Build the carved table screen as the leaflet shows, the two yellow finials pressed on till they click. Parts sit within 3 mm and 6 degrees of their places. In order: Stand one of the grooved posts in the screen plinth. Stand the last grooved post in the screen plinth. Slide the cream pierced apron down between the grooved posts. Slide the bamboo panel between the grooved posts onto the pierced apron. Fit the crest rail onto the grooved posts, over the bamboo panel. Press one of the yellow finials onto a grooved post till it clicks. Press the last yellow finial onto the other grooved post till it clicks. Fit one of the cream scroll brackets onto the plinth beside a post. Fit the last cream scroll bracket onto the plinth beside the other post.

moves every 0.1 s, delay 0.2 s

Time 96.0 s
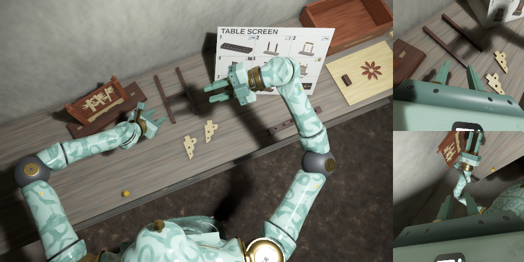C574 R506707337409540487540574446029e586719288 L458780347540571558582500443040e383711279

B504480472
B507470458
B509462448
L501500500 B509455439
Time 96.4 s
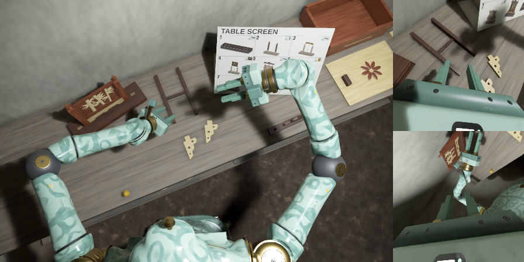C574 R524707337409540494536574443029e601719282 L478780351545571554577500436040e397711289

B510450433
B510448430
B510449430
B510451433
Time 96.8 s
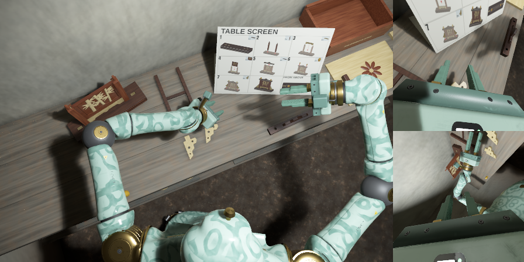C574 R573707332409540513523574437029e636719262 L531780355555571544563500422040e439711310

B509456440
B508462448
B506470459
B504480473
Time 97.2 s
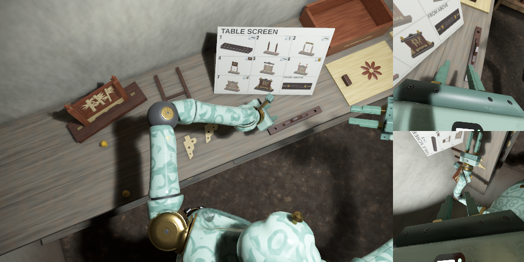C574 R617707318413539530511574434029e666719237 L579780348562571533547500412040e481711322

B502491487
hold
hold
hold
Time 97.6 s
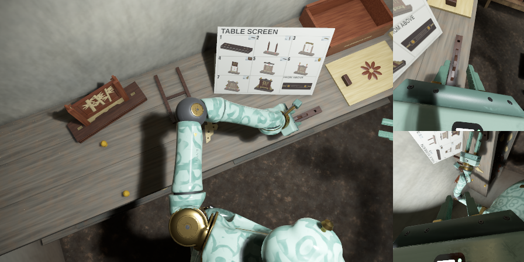C574 R628707312415540534508574433029e673719229 L592780345564571530542500409040e492711324

hold
hold
hold
L502499499
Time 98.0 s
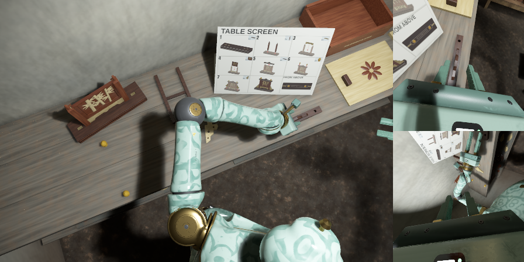C574 R628707312415540534508574433029e673719229 L592780345564571530542500409040e492711324

L505499498
L504499498501501500500
L502499499
hold
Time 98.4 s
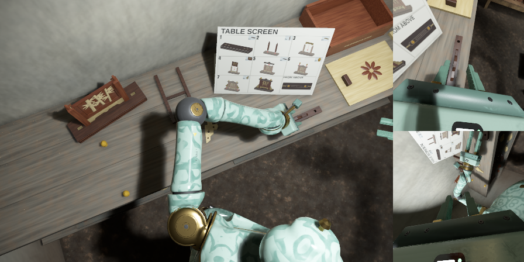C574 R628707312415540534508574433029e673719230 L593780344564571530542500409040e493711324

hold
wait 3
L500499498
hold
hold
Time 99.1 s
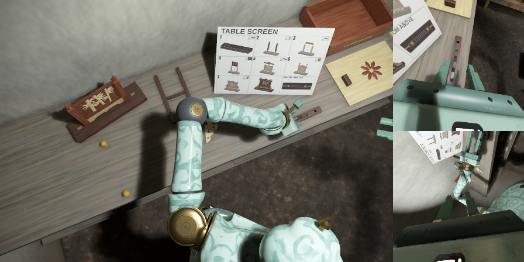C574 R628707312415540534508574433029e673719230 L593780344564571530542501409040e493711324

hold
L503510503
L506521507500499499500
L508525508
L508524508
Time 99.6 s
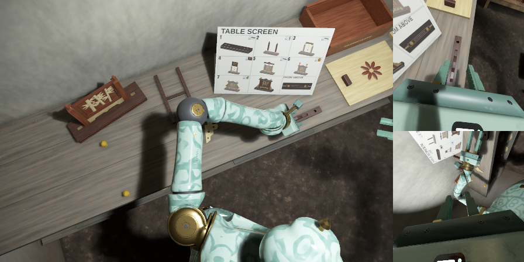C574 R628707312415540534508574433029e673719230 L594783345564571530542500409040e495715324

L508520505500500500500
L507516503e512509498
L505512502
L503508501
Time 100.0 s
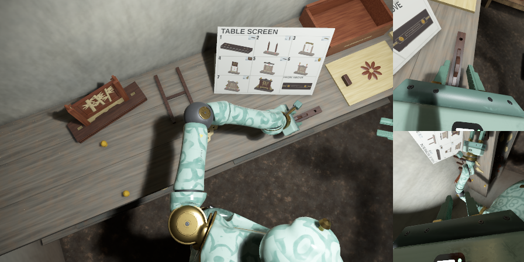C574 R628707312415540534508574433029e672719229 L598793348564571530542500409040e501722323

L501504500
hold
hold
L500499500500500500460
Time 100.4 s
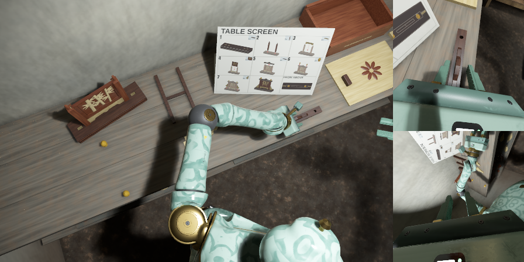C574 R628707312415540534508574433029e672719229 L599796349564571530542500409040e502724323

hold
hold
hold
hold
hold
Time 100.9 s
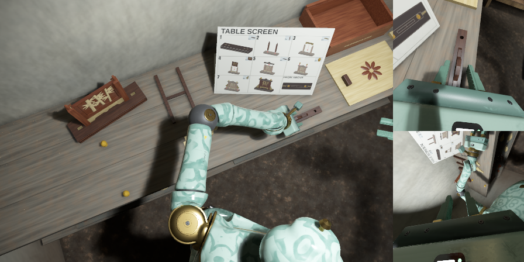C574 R628707312415540534508574433029e672719229 L599796349564571530542500409014e502724323

hold
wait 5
L499492500
L499484500
L500477499
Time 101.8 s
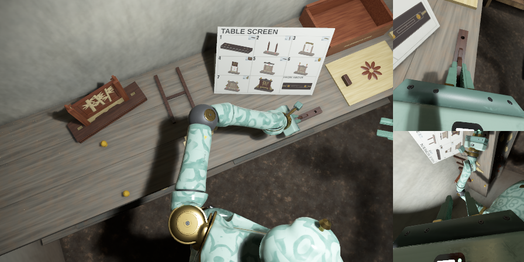C574 R628707312415540534508574433029e672719229 L599795349564571530542500409010e502723323

L499473499
L496470503
L492467507500502500500e493471500
L486463512500504501500
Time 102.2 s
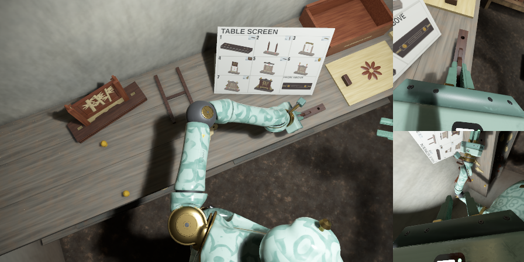C574 R628707312415540534508574433029e672719229 L599784350564571530542500409010e499715323

L481460517500505501500
L478457521500506500500
L477456522500506500500
L477456522500506500500
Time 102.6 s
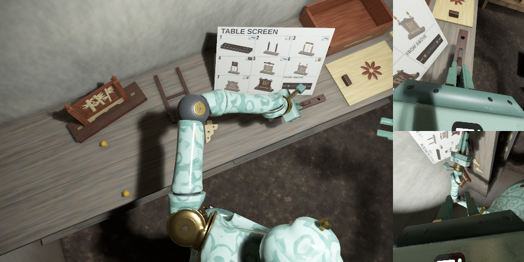C574 R628707312415540534508574433029e673719230 L591766356566571525535500406010e492701322

L477456522500507500500
L477456522500507500500
L477456522501507500500
L477456522501506500500
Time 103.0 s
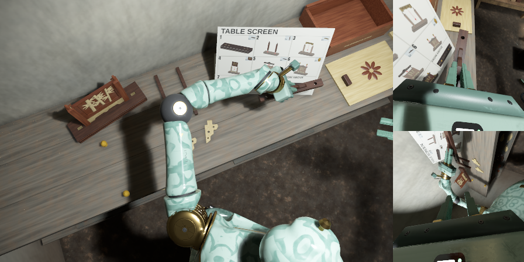C574 R628707312415540534508574433029e673719230 L580747366568571518526500403010e481699321

L477456522500506500500
L477457522500506500500
L478459521501506500500
L482464517501505500500
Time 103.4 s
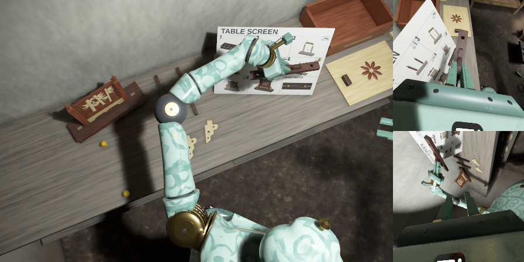C574 R628707312415540534508574433029e673719230 L570728376570571511516499401010e480696320

L486472513500504500500
L492485507
L498495502
hold
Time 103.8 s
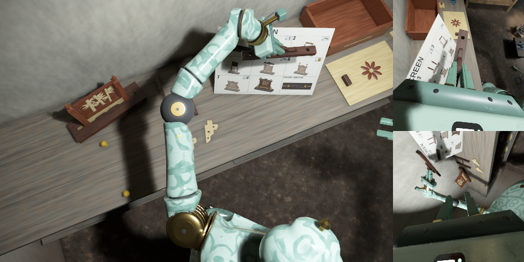C574 R628707312415540534508574433029e673719230 L563716381571570507510500401010e485692319

hold
hold
B498504505
B495511513
B492519523
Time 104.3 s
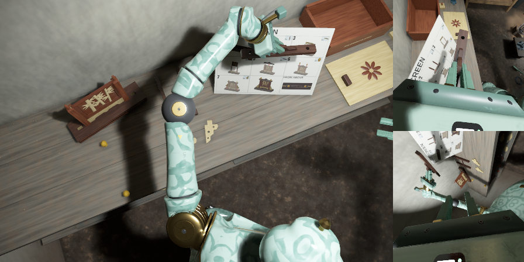C574 R627707313415540534508574433029e672719230 L562716381570571507511500401010e484692319

B489527531
B487533539
B484538546
B482542550
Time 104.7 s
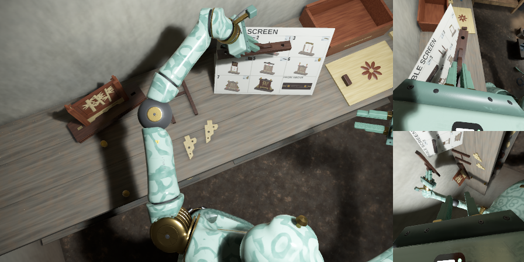C574 R604707321412540526514574434029e656719243 L533716383569571514520500402010e461692314

B480545554
B479546556
B479547557
B479547556
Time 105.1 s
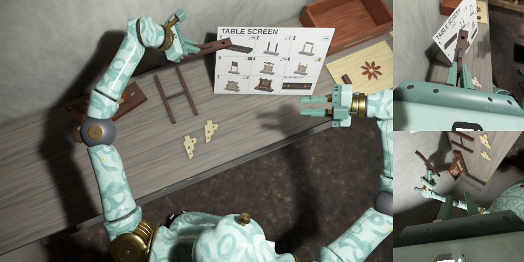C574 R562707329409540511525574438029e627719261 L482716379566571525536500407010e422692299

B480544553
B482541550
B485536544
B487530536
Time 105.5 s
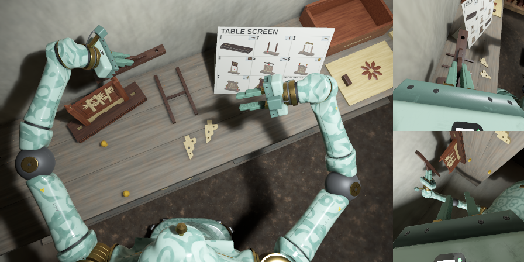C574 R518707331408540495535574443029e594719274 L431716366561570536551500414010e386692278

B490524528
B493517520
B497508510
hold
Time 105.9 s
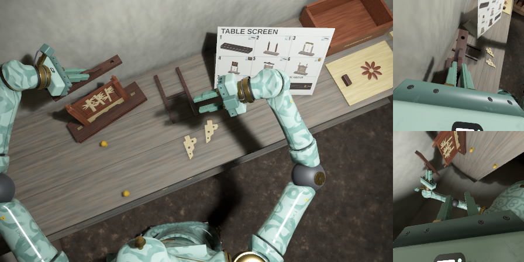C574 R495707328409540487540574446029e575719279 L404716356558570541559500419010e368692263

hold
hold
hold
hold
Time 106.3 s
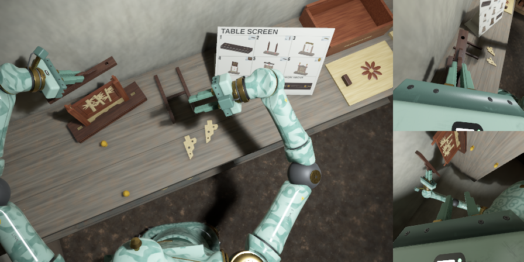C574 R495707328409540487540574446029e575719279 L404716356557571541559500419010e368692263

hold
hold
L499514498
L497528497
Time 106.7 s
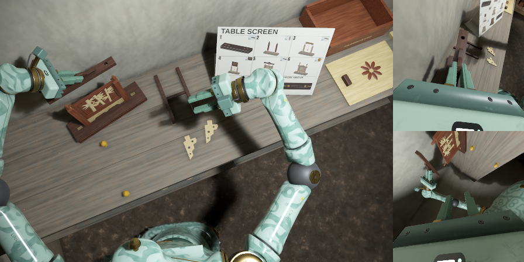C574 R494707328409540487540574446029e575719279 L404716356557571542559500419010e367692263

L497531498
L499527498
L500517498
L500506498
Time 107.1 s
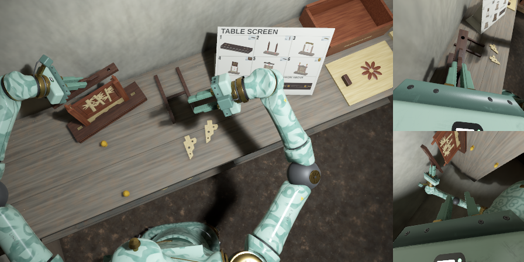C574 R494707328409540487540574446029e575719279 L403729355557571542559500419010e363699262

hold
hold
hold
L500503500501499500500
L501507500501499499500
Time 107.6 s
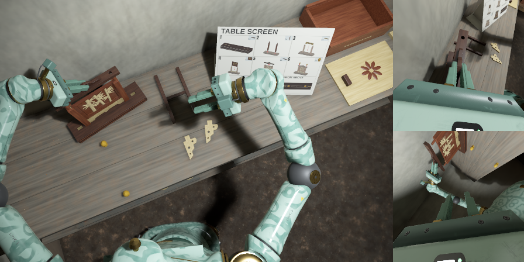C574 R494707328409540487540574446029e575719279 L403730355557571542559500419010e362699261

L501509500
L500508500
L500506499500499500500
L500505499
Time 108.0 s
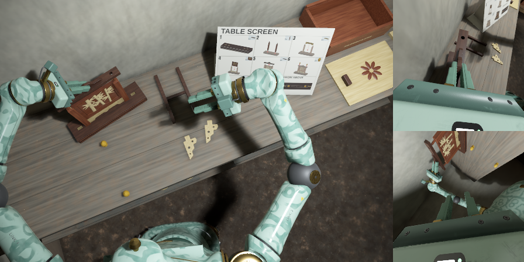C574 R494707328409540487540574446029e575719279 L403734355557570543560500420010e361702261

hold
hold
hold
L501503499
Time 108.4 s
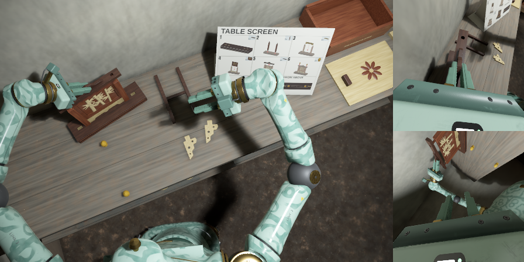C574 R494707328409540487540574446029e575719279 L403736356557570543561500420010e361702261

L501508499
L500511499
L500509499
L500507499
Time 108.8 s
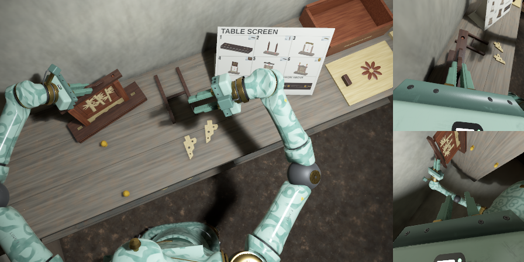C574 R494707328409540487540574446029e575719279 L403739355557570543560500420010e360704261

L500506499
hold
hold
L500500499500500500524
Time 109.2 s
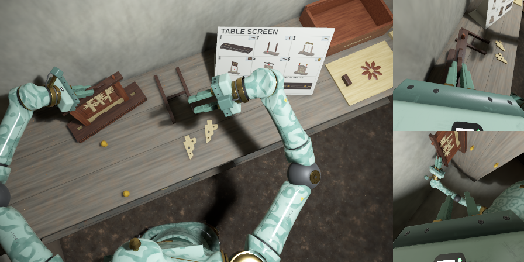C574 R494707328409540487540574446029e575719279 L403742355557570543561500420010e360705261

hold
hold
hold
L499498499
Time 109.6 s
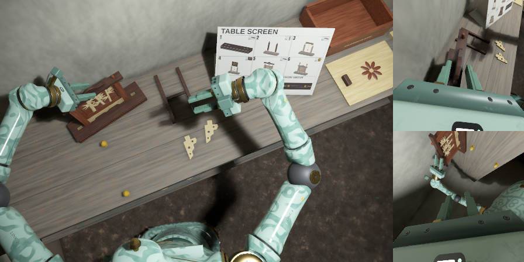C574 R494707328409540487540574446029e575719279 L403742355557570543561500420034e360705261

L496492496
L491484493
L488478491
L486476489
L487478490
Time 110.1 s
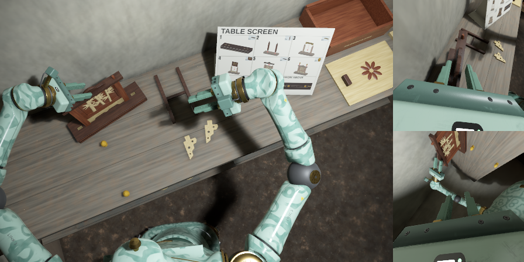C574 R494707328409540487540574446029e575719279 L400736353557570543561500420034e358703258

L489482492
L494490496
hold
hold
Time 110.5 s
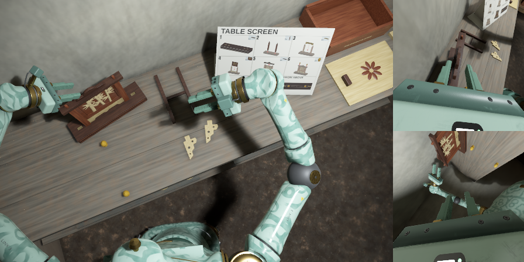C574 R494707328409540487540574446029e575719279 L395729349557570543561500420034e355700255

L504505484494499499500
Re500500500 L508511467487497498500e488494485
L510515455483495498500
L512518449480495498507
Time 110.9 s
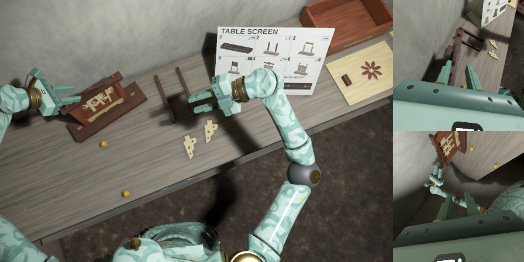C574 R494707328409540487540574446029e575719279 L397731343557573538562491422034e353698252

L512522448480496497500
L510526452483496497509
L505533464
L500541477501502501505
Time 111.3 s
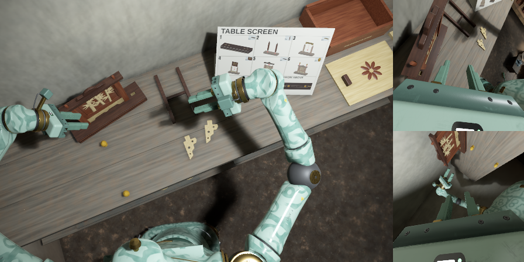C574 R494707328409540487540574446029e575719279 L403741322559578521566468432050e346700243

L495548489510504502500
L492553497516505502500e489524486
L491553499518506502500e491523487
L492549500518505502500e493524488
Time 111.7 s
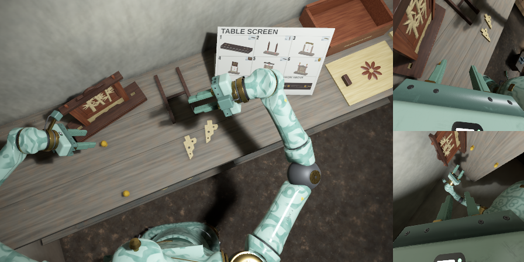C574 R494707328409540487540574446029e575719279 L401763316557577528564479426055e340709236

L493540500515504501500e496520493
L495528500510503501500
L497516500506501501500
L499506500
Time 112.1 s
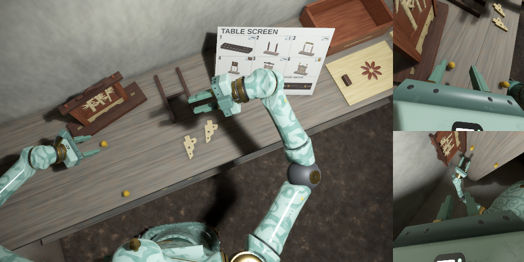C574 R494707328409540487540574446029e575719279 L398781316557571540559498419055e338718233

hold
hold
L500500500
hold
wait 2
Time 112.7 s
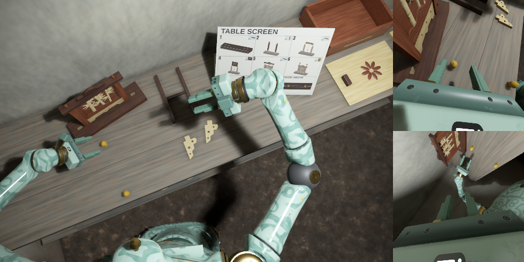C574 R494707328409540487540574446029e575719279 L397783316557571542559500420055e338719233

L502510504
L504520508
L506525509
L506525509
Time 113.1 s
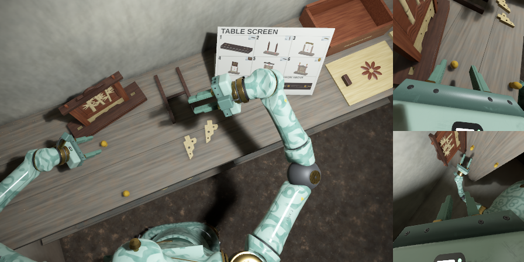C574 R494707328409540487540574446029e575719279 L398787318557571542559500419055e339721235

L506522507
L506517504
L505512503
L504508502
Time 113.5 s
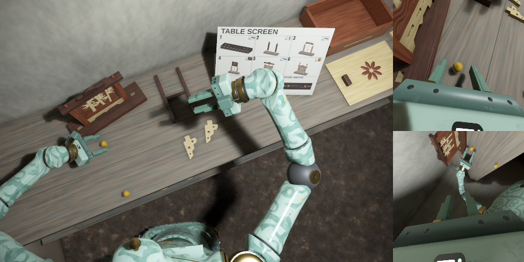C574 R494707328409540487540574446029e575719279 L401797322557571542559500419055e343726241

L502503501
hold
L500500499
L500500499500500500460
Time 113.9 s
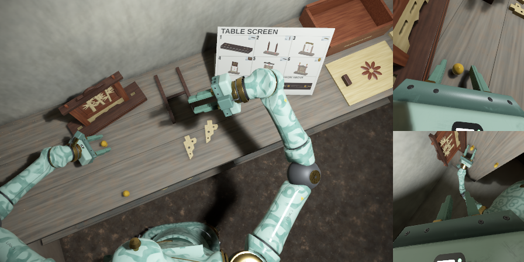C574 R494707328409540487540574446029e575719279 L402800322557571542559500420055e343727242

L500500500500500500460
L500499500500500500462
hold
hold
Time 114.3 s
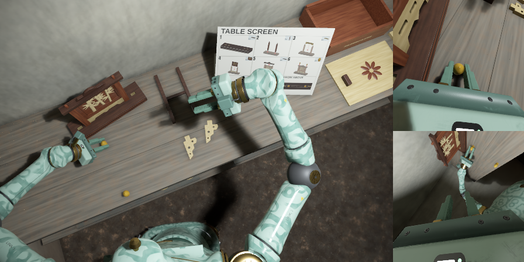C574 R494707328409540487540574446029e575719279 L402800322557571542559500420024e344727242

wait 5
L500492499
L500483499
L499475500
L498470500500499500500
L495465500500496500500
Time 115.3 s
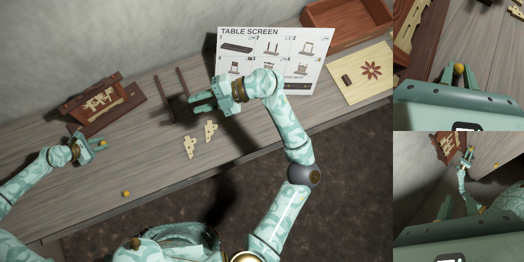C574 R494707328409540487540574446029e575719279 L402795322557571542559500420024e342724241

L492459500500493500500e493476487
L486452500500488500500e491472481
L481448499500485501500
L479446500500483501500
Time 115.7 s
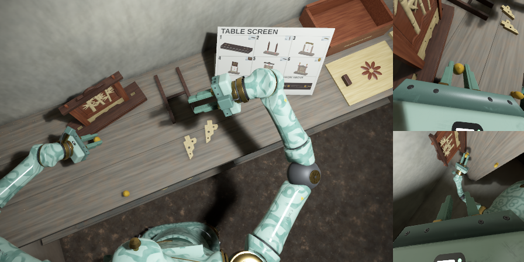C574 R494707328409540487540574446029e575719279 L399778322553571547566500425024e339714235

L478444501500481500500
L477445500500481500500
L477445500500481501500
L478446501500482501500
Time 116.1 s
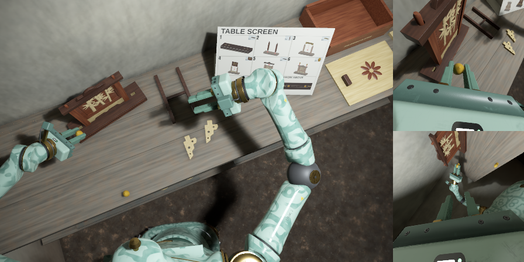C574 R494707328409540487540574446029e575719279 L389754322539570560584500446024e336706225

L480451504500483501500e502482495
L486468512500486501500e506482507
L492486520500490500500e508486515
L498502524500494500500
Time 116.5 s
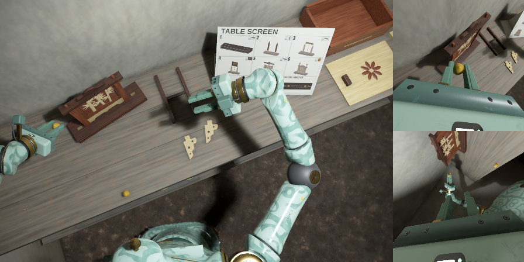C574 R494707328409540487540574446029e575719279 L380732323522570568595500469024e337699223

L501510522
L502509514
L501504505
hold
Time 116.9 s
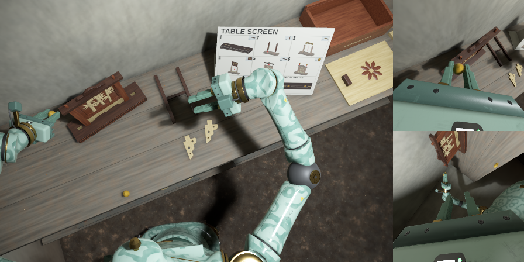C574 R494707328409540487540574446029e575719279 L379733333516571568597500477024e340697231

hold
hold
L504501507
L507502514
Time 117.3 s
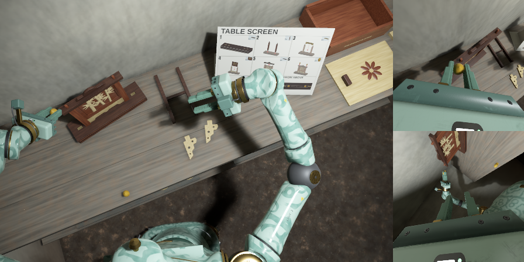C574 R494707328409540487540574446029e575719279 L379734333516571569597500476024e340697231

L509503518501500499500
L510504518
L507505512
L504505506
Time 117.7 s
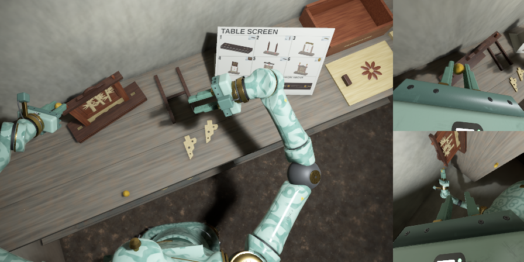C574 R494707328409540487540574446029e575719279 L383735341517570569597500476024e344696238

L501503502500499500500
hold
hold
hold
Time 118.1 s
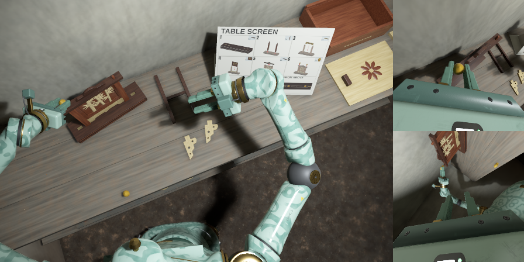C574 R494707328409540487540574446029e575719279 L384737343516570569597500477024e345696240

L500500500
L500502500
L500504499
L500505499
L500504499
L500504499
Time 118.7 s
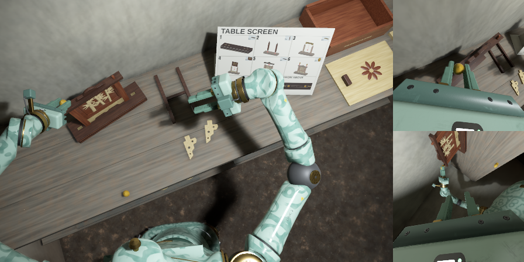C574 R494707328409540487540574446029e575719279 L384738343516570569597500477024e345697240

L500504500
L500504500
L501505499
L501505499
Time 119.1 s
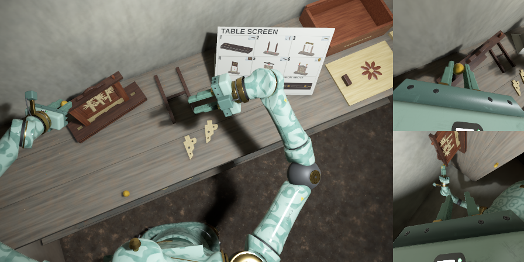C574 R494707328409540487540574446029e575719279 L384740343516570569597500477024e345698240

L500506499
L500508500
L500510500
L500512500
